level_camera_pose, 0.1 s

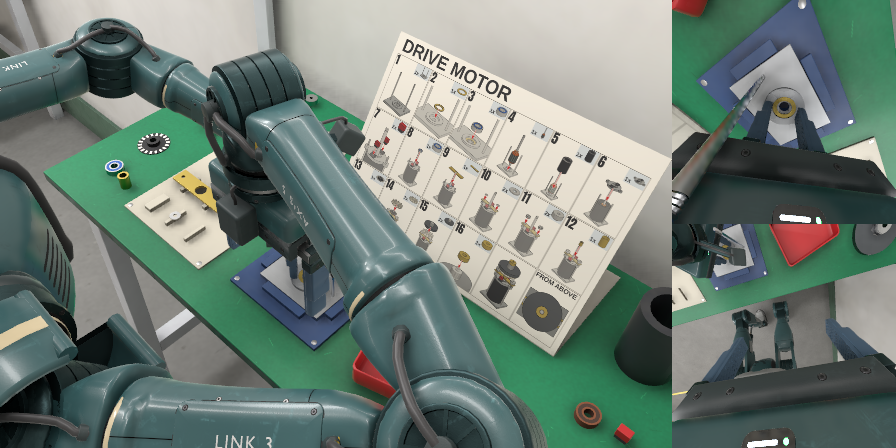R -62 514 428, 0 100 0, 70 0 -72, 110. L -40 756 626, 0 100 0, -100 0 -1, 33. Base. Camera 1587, 0 73 69, 100 0 0
R485629357500600500570500428110 L490689407500600500400500499033 B500500500

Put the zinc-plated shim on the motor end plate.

L490689407500600500400500499039
